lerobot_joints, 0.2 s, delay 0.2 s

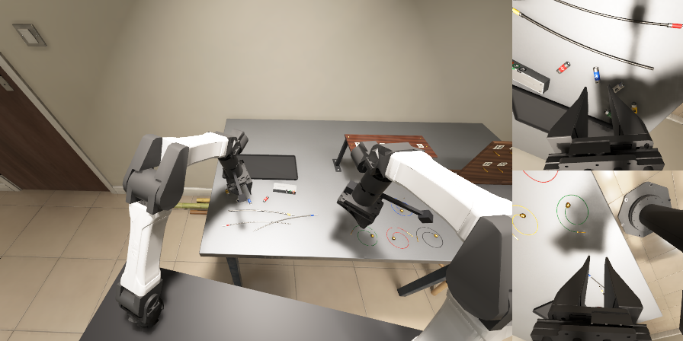R joints 17 19 91 70 88 -47, 383 -230 140, 1 4 -100, -90 44 1, 22. L joints 13 36 86 47 82 47, 466 149 54, 14 -18 -97, -53 82 -23, 30. Camera 30 16 704, 64 14 -75, 21 -98 0
{"right_j1.pos": 16.8, "right_j2.pos": 18.7, "right_j3.pos": 90.6, "right_j4.pos": 69.9, "right_j5.pos": 88.1, "right_j6.pos": -47.0, "right_grip.pos": 29, "left_j1.pos": 12.9, "left_j2.pos": 36.3, "left_j3.pos": 85.9, "left_j4.pos": 47.3, "left_j5.pos": 81.5, "left_j6.pos": 46.8, "left_grip.pos": 41}

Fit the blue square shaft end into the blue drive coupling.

{"right_j1.pos": 23.9, "right_j2.pos": 26.4, "right_j3.pos": 84.9, "right_j4.pos": 68.0, "right_j5.pos": 88.3, "right_j6.pos": -55.4, "right_grip.pos": 29, "left_j1.pos": 12.9, "left_j2.pos": 36.3, "left_j3.pos": 85.9, "left_j4.pos": 47.3, "left_j5.pos": 81.5, "left_j6.pos": 46.8, "left_grip.pos": 41}
